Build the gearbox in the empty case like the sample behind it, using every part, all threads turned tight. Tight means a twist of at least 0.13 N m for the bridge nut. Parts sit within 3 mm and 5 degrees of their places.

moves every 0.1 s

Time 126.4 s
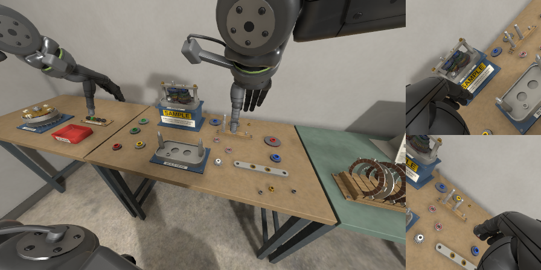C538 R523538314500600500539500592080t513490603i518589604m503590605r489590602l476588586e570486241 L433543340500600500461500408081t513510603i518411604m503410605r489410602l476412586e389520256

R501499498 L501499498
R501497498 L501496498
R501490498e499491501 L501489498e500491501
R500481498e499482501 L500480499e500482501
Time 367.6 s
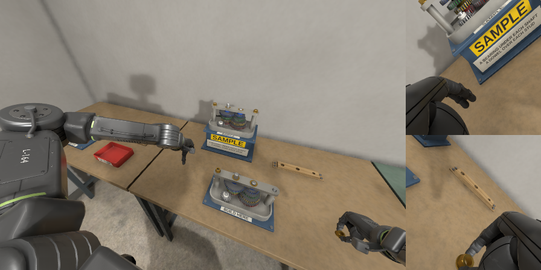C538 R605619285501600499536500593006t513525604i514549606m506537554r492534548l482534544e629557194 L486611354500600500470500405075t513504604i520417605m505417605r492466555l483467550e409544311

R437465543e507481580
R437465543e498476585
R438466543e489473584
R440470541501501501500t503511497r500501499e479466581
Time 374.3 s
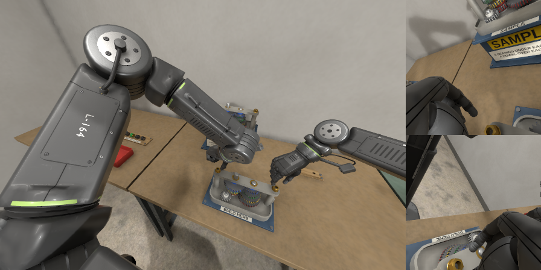C538 R566599312499600500403499474017t513519605i512560605m506536562r492534555l482533550e616547253 L518599331500600500547500412017t512481604i513440605m505463563r492466556l482467550e466513314

R499498499500478499500e484483517
R499498499500486499500e487485513
R499499499500492499500e491487507
hold
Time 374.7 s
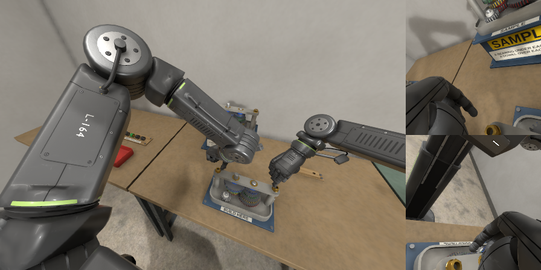C538 R566599312500600500411500454017t513519605i512560605m506536562r492534555l482533550e612541258 L518599331500600500547500412017t512481604i513440605m505463563r492466556l482467550e467513314

hold
hold
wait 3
R498499499 L498500500
hold
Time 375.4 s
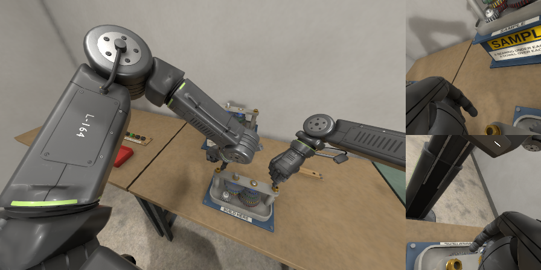C538 R566599312500600500411500453017t513519605i512560605m506536562r492534555l482533550e611540258 L518599331500600500547500412017t512481604i513440605m505463563r492466556l482467550e466513314

hold
hold
hold
R499505499 L500505498e507499498
R499510499 L500512498e512497496
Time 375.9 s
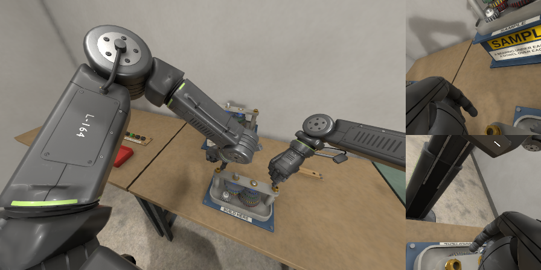C538 R566599312500600500411500453017t513519605i512560605m506536562r492534555l482533550e611541258 L518600331500600500547500412017t512481604i513440605m505463563r492466556l482467550e467513314

R500514499 L500516498e514501497
R500514499 L500517499e511505501
R499514499501500500500 L499516499
R499513499 L499515499501500499500
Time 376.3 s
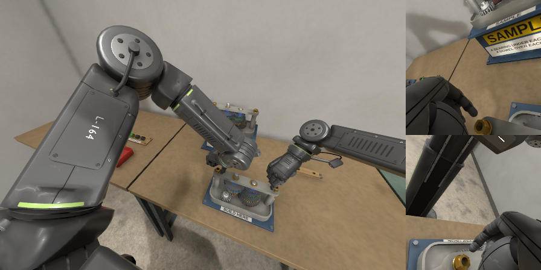C538 R566605312500600500412500453017t513519605i512560605m506536562r492534555l482533550e611543259 L518606331500600500547500412017t512481604i513440605m505463563r492466556l482467550e471513313

R499512498 L499511499
R499510499 L499508499
R499507499e497501504 L499504499500500500500
R499505499e498502503
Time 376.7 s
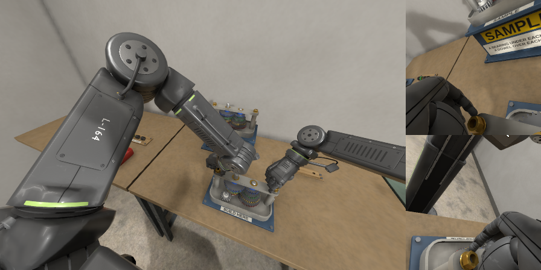C538 R566609312500600500412500453017t513519605i512560605m506536562r492534555l482533550e611545260 L518608331501600500547500412017t512481604i513440605m505463563r492466556l482467550e472515315

Re498501503
L499503501t500502501
hold
R500503500
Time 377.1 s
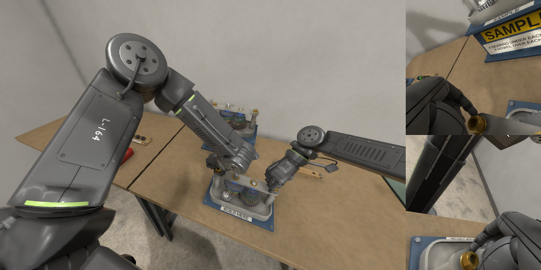C538 R566609312500600501412500453017t513518605i512560605m506536562r492534555l482533550e611545260 L518608332501600500547500412017t512481604i513440605m505463563r492466556l482467550e472515315

hold
R500502500t499498500i500502501 L499502500t501503500i500499500
R500499500 L499499500t501504500
R500496500500499500500 L500495500
R499494500t500499500i501502500 L500493499t501504501
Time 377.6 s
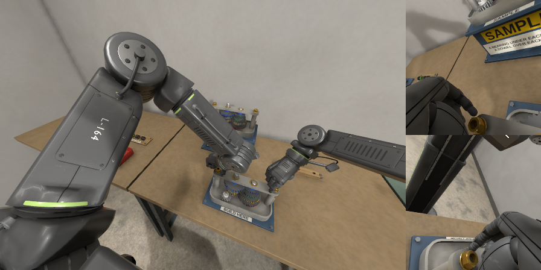C538 R566608312499600500412500453019t512517605i512562606m506536562r492534555l482533550e611544259 L518608331500600500547500412021t513484604i513439605m505463563r492466556l482467550e472515314

R499493499 L499492498t500501500
Ri500500499 Lt500499500
hold
hold
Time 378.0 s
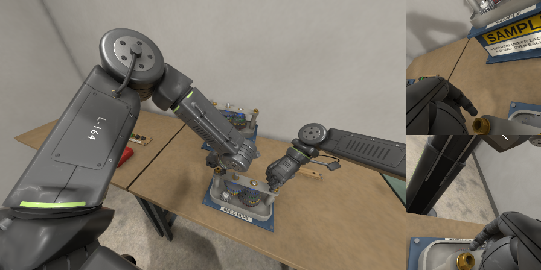C538 R566606312500600501412500453020t512517605i513562605m506536562r492534555l482533550e611544259 L518606331500600500547500412021t513484605i513439605m505463563r492466556l482467550e471514314

hold
hold
hold
R499499498500502500500t500505500i500496500 L499499499500501500500t500495500i500504500
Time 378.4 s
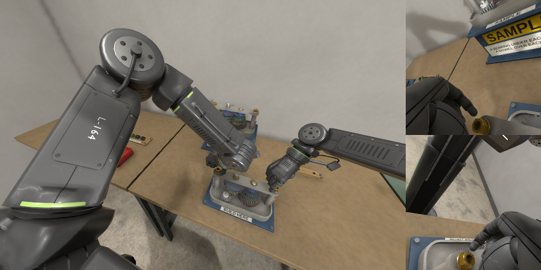C538 R566607312500600500412500453020t512517605i513562605m506536562r492534555l482533550e611544259 L518606331500600500547500412020t513484605i513439605m505463563r492466556l482467550e471514314

R499499498500505500500 L499499499500505500500
R499499499500513500500t500505500i500496500 L499500499500513500500t500495500
R499499499500523500500t500505500i500496500e509496488 L499500499500523500500t500495500i500504500
R499500499500539500500t500504500i500496500 L499500500500539500500t499496500
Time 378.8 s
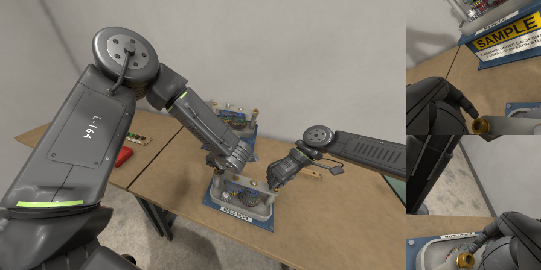C538 R566607312500600500404500471011t512523605i513557605m506536562r492534555l482533550e613543256 L518606331500600500528500404011t513477605i513443605m505464563r492466556l482467550e468513314

R499500499500554500500t500504500i500496500 L499499499500554500500t499496500i500504500e447512512
R499499499500563500500t500505500i500496500e521488461 L500499498500563499500t500496500i500504500e425533520
R499498499500565500500i500498500 L499499498500565499500t500501500i500504500e415549519
R498499500501558501500i500501500e506475475 L497500500501557499500t500499500i499500500e425550511
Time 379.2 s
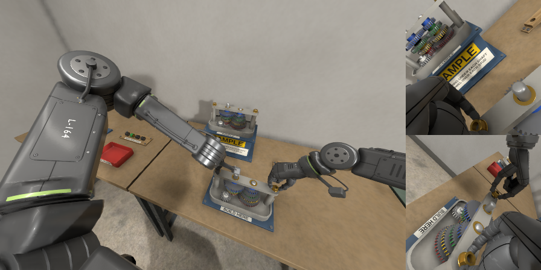C538 R566607312501600500411501545007t512526605i513555606m506536562r492534555l482533550e620538244 L518606331499600499455499411008t513475605i513446605m505464563r492466556l482467550e446522319

R498499500501549501500t502512496i502488496r500500499l500500499 L497500501501549499500t501487496i502511496m500500499r500500499l500500499e442543503
R498499500501543501500t504524490i504476490m500500497r500500497l500500498 L498500501501543499500t502475490i504523490m500500497r500500497l500500498e457534498
R499499498500538501500t506534482i506469484e470447509 L499499500500538499500t503469484i506530484e469526497
R498498497500532501500t507533483i505472486l501500498e482471505 L499499500500533499500i505528485m500500497l501500498
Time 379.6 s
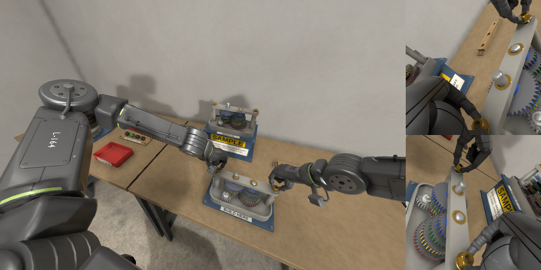C538 R567607312500600500446500584000t506531603i514550604m506537559r492534553l482533548e614521242 L518606331499600500416499446003t513472604i514449605m505463560r492467553l482467548e428534319

R497499497500528500500t510530484i505473485m500500497r500500498l501501498e503504499 L499499500500529499500t504469484i504528485m500500497r500500498l501500498
R498498497500528500500t514527486i505473485r500500498e515524496 L500499499500527499500r500500498
R499498497500529500500t517526487m500500497r500500498l500500498e517532498 L500499499500527499500m500500497r500500498l500500498
R499498498500534500500t513525488m500500497r500500498l500500498e514536503 L500499500500533500500e498516503
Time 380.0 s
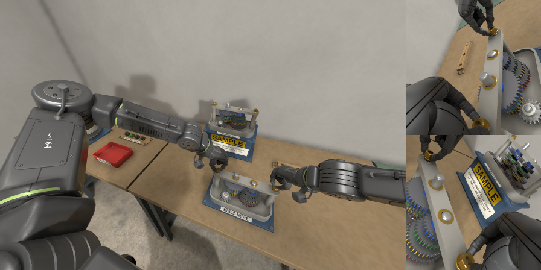C538 R566607312499600500478500598000t503535601i514549604m506537556r492534551l482533546e617526241 L518607331500600500402500478004t515472604i513449604m505463557r492467551l483467546e425535318

R498498497500542499500e506532513 L500499500500541500500m500500497r499500498l500500498e498535507
R498498498500549499500m500500498r500500498l500500498 L499499499500548500500
R498499498500556499500e479502538 L499499499499556499500
R498499496500562499500t512512493m500501498r500501498l500501499e461480547 L499499498499562499500t499470485m500499498r500499498l500499499
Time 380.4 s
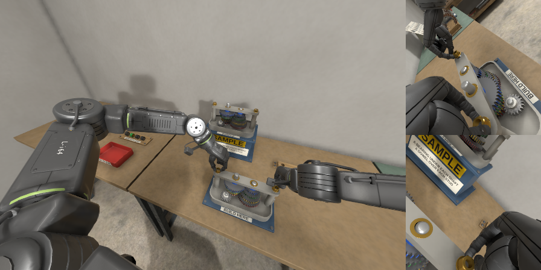C538 R566607312499600500539501592000t502545597i515546603m506538554r492534549l482533544e616533247 L518607331499600501408499538003t518471604i513448605m505463554r492467549l482467544e426546320

R498499495500566499500e441462551 L500498498499567499500
R497499495499566499500e430455546 L500498497499567499500t497471485i506529484e552509515
R497499495499563498500e427460538 L500499497499564500500e558491512
R496498495499556498500e434470528 L500499497499556500500e562465505
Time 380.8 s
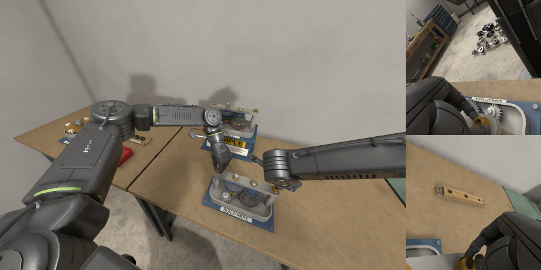C538 R567607312499600500593501537000t502546596i515545603m506539553r492535548l482534543e595519263 L518607331501600500464500593003t518471604i513448605m505462553r492466548l482466543e442549325

R495498496500537499500t513510495i504477487r499501499l500501499e455484517 L499498498500536501500e547464500
Lt496471485r500499499l500499499
hold
Rt509508496i504479487r500501500 L499498498500501500500
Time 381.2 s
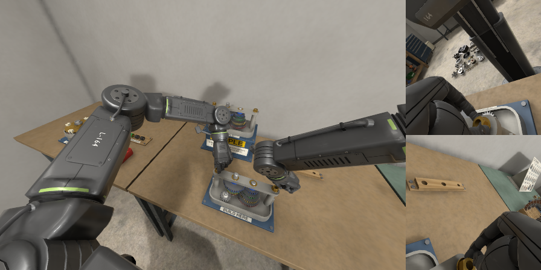C538 R567607312499600501599500514000t507549595i515544603m506539553r491536547l482535542e583514266 L517606331500600500486500599003t517471604i513448605m505462553r492465547l482465543e452540325

Rt508509495i505477486
Rt508509496 L499498498t496471485i506530483r500499500
Rt508508496i504477487m500499500
R494497496t506499501i502486493m500500501r500500501l501499502
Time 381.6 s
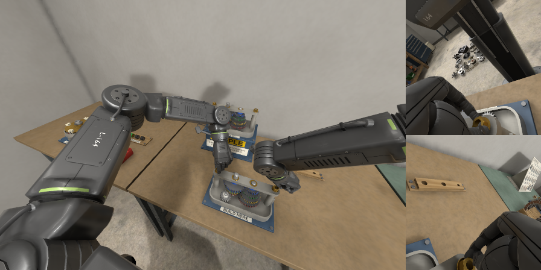C538 R567607312500600501599500514000t508549596i515545603m506539553r491536547l482535542e583514266 L517606331501600500486500599003t516471604i513448605m505462553r492464547l482465543e452540325

Rt505481507i499504500m500498504r500499503
R494496497t503470509i498515502m500498506r500498507l500499504
R495495498t503467509i497516502r500499504l500499503
R496492499499500500500t505463508i497513501
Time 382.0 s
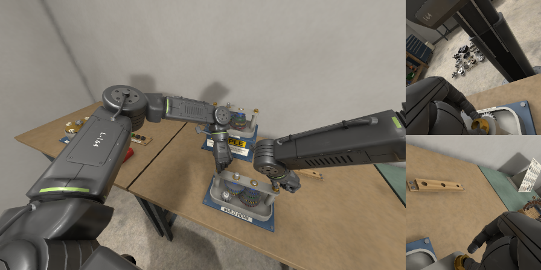C538 R567605312500600501599500514001t511534601i514559605m506537558r492534553l482534547e585513267 L518606331501600500486500599004t510472604i514449605m505462553r492464547l482465543e454540326

R499490499t505468504i499504500m499499504r500500502l500500501
R499486499t504477502l500500501
R500485499t500500501l500500501 Lt506471486i505529484
R501489499t498509500i500499500r500500501l500500501e497492496
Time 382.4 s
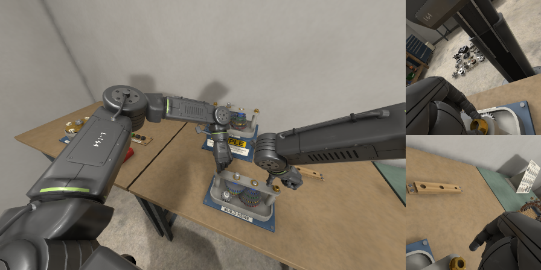C538 R566600312500600500599500514027t514509605i513562605m505536562r492534554l482534548e585511265 L518606331501600500486500599003t508471603i514449605m505462553r492464547l482465543e454540326

R501493499t498511500r500500501l500500501e494492498
R501496499l500500501 Lt508471485
hold
Rl501500501
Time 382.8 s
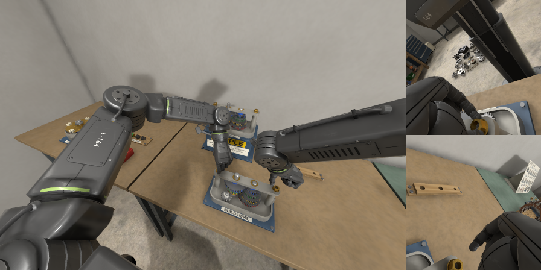C538 R566599312500600500599500514018t513518605i513561605m505536562r492534555l481534549e583509264 L518607331501600500486500599003t508471603i514449605m505462553r492464547l482465543e454540326

hold
Lt509471485
Rl500499501
hold
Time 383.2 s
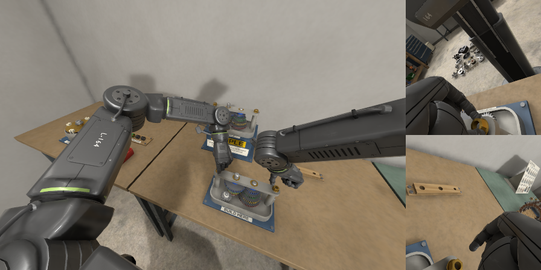C538 R566599312500600500599500514018t513518605i513561605m505536562r492534555l482533550e583509264 L518607331501600500486500599003t510471604i514449605m505462553r492464547l482465543e454540326

R502500498
R503500498
hold
hold
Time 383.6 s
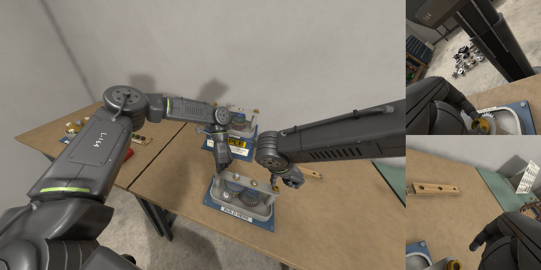C538 R567599312500600500599500514018t513518605i513561605m505536562r492534555l482533550e584509264 L518607331501600500486500599004t512472604i514449605m505462553r492464547l482465543e454540326

Lt507470485i505528485
hold
hold
R500500498500498500500 L500499498500498501500t503484494i502515494
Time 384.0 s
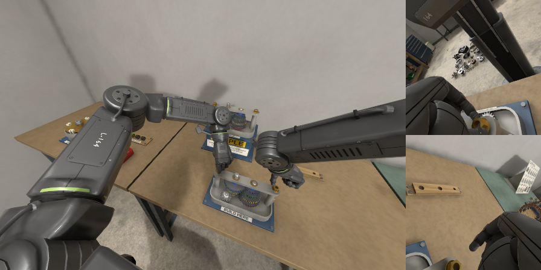C538 R567599312500600500599500514018t513518605i513561605m505536562r492534555l482533550e584509264 L518607331501600500486500599004t514472604i513449605m505462553r492464547l482465543e454540326

R500500498500495500500 L500499498500495501500t498500500i501500500
R500499498500487500500 L500499498500487501500t498501500i500499500
R501499498500477500500 L500499498500477500500t499501500i501499500
R501499498500461500500 L499499498500460500500t500501500i500499500
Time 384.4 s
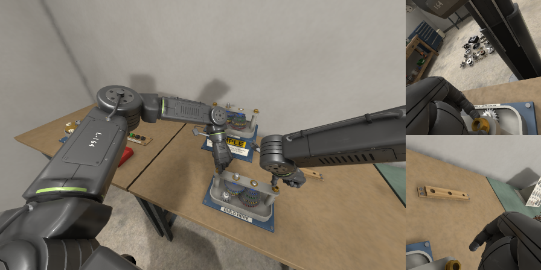C538 R567599312500600500594500534018t513518605i513561605m505536562r492534555l482533550e585509262 L518607331500600500467500594007t512474604i514446605m505462553r492464547l482465543e450540325

R500500498500446500500e541506474 L499499498500446500500t500502500i500498500e453505493
R499500498500437500500e564527466 L499499499500437500500t500506500i499495500m500501504r500500502l500500502e448505491
R499499498501434501500e576548460 L500499499500434500500i499494500m500500505r500501503l500501503
R501499498501436501500e571554456 L502499499500435499500i499494500m500500505r500502504l500502505
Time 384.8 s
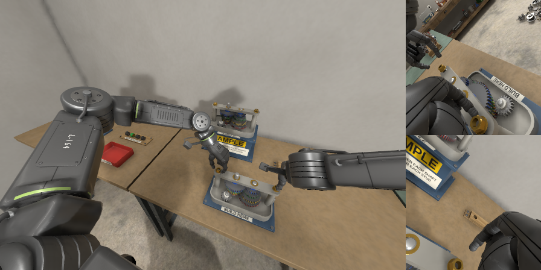C538 R566599312500600499544501590018t513518605i513561605m505536562r492534555l482533550e605515251 L518607332499600501410498544015t512479604i513440605m505463557r492465549l482466545e434539322

R503499499502438500500e555549456 L503499498500438499500t500501500i499497500m500500505r500500504l500501502e491455484
R503500499502448500500 L502498497500447498500t501500500i500501500m500500504r500500503l500500501
R502500499501459501500 L500497497500459498500i500504500m500501504r500500503l500500501e520450485
R501500499500467501500 L498498497499467499500m500500502e513472491
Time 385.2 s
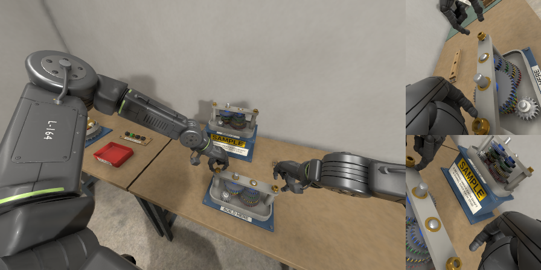C538 R566599312500600500483501599018t513518605i513561605m505536562r492534555l482533550e619528239 L517607331499600501401500484015t513480604i513441605m505464562r492466553l482467547e434521316

R500499500500470501500 L499499498499471499500i500502500e498502500
R499499500501469500500e506510494 L499500500499468499500r500500502l501500503
R499499500501462500500e511525495 L500499501500461499500
R500500500500455500500 L500498501501453499500
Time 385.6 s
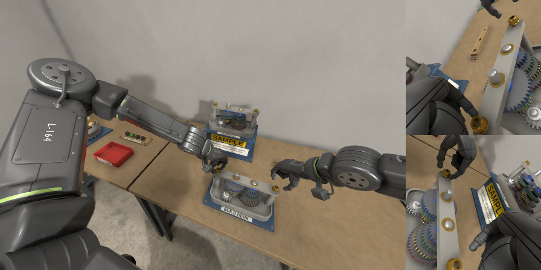C538 R567599312501600500444501583018t513518605i513561605m505536562r492534555l482533550e622531236 L518607331499600499417499444015t513480604i513442605m505463562r492466556l482467550e433524317

R501500499500447500500 L501498500501446499500
R500499499500439501500 L501498500501440500500
R499499499501434501500 L501499500500435500500e553499511
R498499499501432502500 L501500499500433500500e569481502
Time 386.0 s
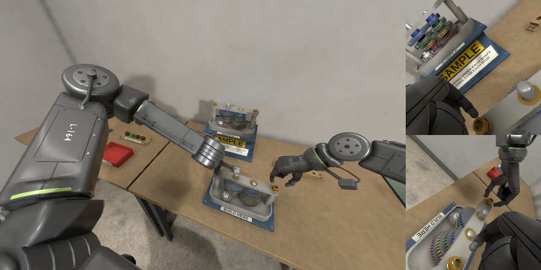C538 R567599312501600500403501523018t513518605i513561605m505536562r492534555l482533550e622544242 L518607331501600499477499403015t513480604i513442605m505463562r492466556l482467550e443528321

R498499499501436501500e478513543 L500500498501436500500e576468490
R498499498500441501500e472495543 L499499498501442501500e573464480
R498499498500454500500e471477536 L499498498501454501500e557472479
R498498498500473499500 L499498499500472501500
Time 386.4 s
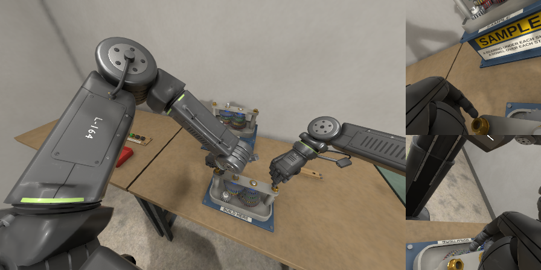C538 R566599312499600500410499457018t513518605i513561605m505536562r492534555l482533550e614544256 L518607331501600500542500409015t513480604i513442605m505463562r492466556l482467550e466517316

hold
R499499499
hold
hold
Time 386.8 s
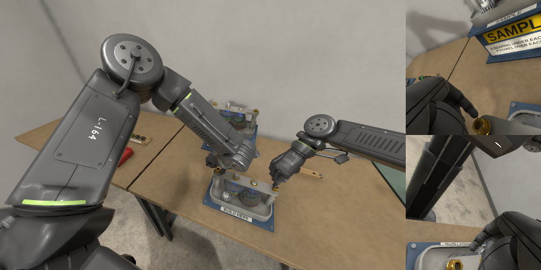C538 R567599312500600500412500453018t513518605i513561605m505536562r492534555l482533550e612541258 L518607331500600500547500412015t513480604i513442605m505463562r492466556l482467550e470516315

R500500499500500500500
R499500499
R498506499
R498512499e498505504
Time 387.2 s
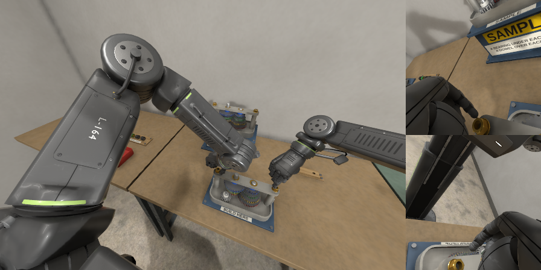C538 R566601312500600500412500453018t513518605i513561605m505536562r492534555l482533550e612541258 L518607331500600500547500412015t513480604i513442605m505463562r492466556l482467550e470516315

R498516499e497505505
R499516499
R499513500
R499509499
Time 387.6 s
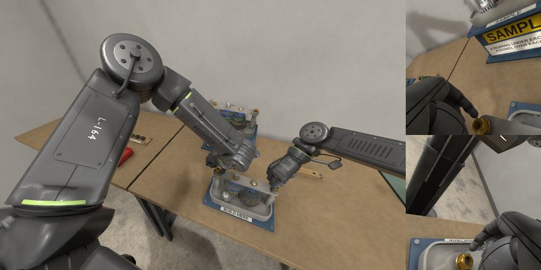C538 R566606312500600500412500453018t513518605i513561605m505536562r492534555l482533550e611543259 L518606331500600500547500412015t513480604i513442605m505463562r492466556l482467550e470515315

hold
hold
R500500499
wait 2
R499499499
hold
R498499499
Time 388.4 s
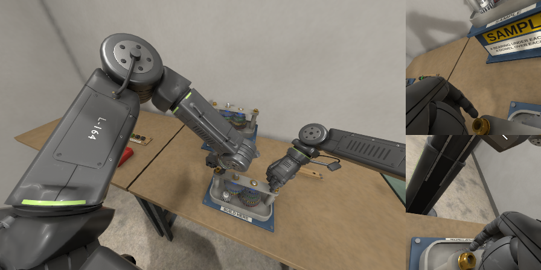C538 R566607312500600500412500453018t513518605i513561605m505536562r492534555l482533550e611544259 L518606331500600500547500412015t513480604i513442605m505463562r492466556l482467550e470515315

R497499499
hold
hold
R499499500
hold
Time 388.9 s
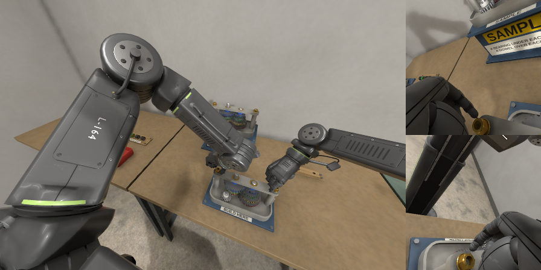C538 R566607312500600500412500453018t513518605i513561605m505536562r492534555l482533550e611544259 L518606331500600500547500412015t513480604i513442605m505463562r492466556l482467550e470515315

R499499499
Rt500505500i500496500 L499499499500501500500t500497500i500503500
R499499499500502500500t500506500i500495500 L498500499500502500500t500496500i500504500
R499499499500506500500t500506500 L498500499500506500500t500496500i500504500
